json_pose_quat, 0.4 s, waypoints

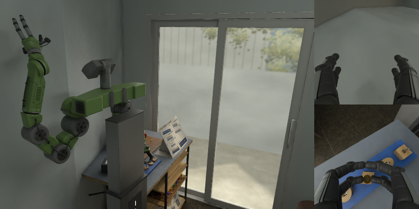R 21 -438 76, -49 25 -83, 46 89 -1, 0, tips 18 -9 130, 18 4 130, -18 16 130, -18 -15 130. L 261 287 1104, 66 -31 68, 26 -76 -60, 126, tips 18 74 147, 18 -74 147, -18 -74 147, -18 74 147. Base. Camera -952 1047 1099, 50 -82 -28, -85 -52 2
{"right": {"position": [0.021, -0.438, 0.076], "rotation": [0.282, -0.227, -0.930, -0.066], "gripper": 0.000, "thumb": [0.018, -0.009, 0.130], "index": [0.018, 0.004, 0.130], "middle": [-0.018, 0.016, 0.130], "ring": [-0.018, -0.015, 0.130]}, "left": {"position": [0.261, 0.287, 1.104], "rotation": [0.235, -0.306, 0.257, -0.886], "gripper": 0.126, "thumb": [0.018, 0.074, 0.147], "index": [0.018, -0.074, 0.147], "middle": [-0.018, -0.074, 0.147], "ring": [-0.018, 0.074, 0.147]}, "base": [0.000, 0.000, 0.000]}

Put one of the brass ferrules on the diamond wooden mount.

{"right": {"position": [0.023, -0.439, 0.075], "rotation": [0.283, -0.228, -0.929, -0.066], "thumb": [0.018, -0.007, 0.129], "index": [0.018, 0.002, 0.128], "middle": [-0.018, 0.014, 0.129], "ring": [-0.018, -0.012, 0.129]}, "left": {"position": [0.262, 0.286, 1.104]}}
